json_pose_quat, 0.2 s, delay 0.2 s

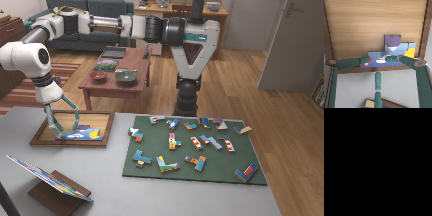R 570 -419 53, -3 14 -99, 32 94 12, 40, tips 0 -27 199, 23 13 199, -23 13 199. Base. Camera 1127 24 615, -81 -13 -58, -18 98 4
{"arm": {"position": [0.570, -0.419, 0.053], "rotation": [0.026, -0.159, -0.985, -0.065], "gripper": 0.040, "thumb": [0.000, -0.027, 0.199], "index": [0.023, 0.013, 0.199], "middle": [-0.023, 0.013, 0.199]}, "base": [0.000, 0.000, 0.000]}

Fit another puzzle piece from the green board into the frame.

{"arm": {"position": [0.553, -0.325, 0.066], "rotation": [0.008, -0.074, -0.997, -0.020], "gripper": 0.041}}
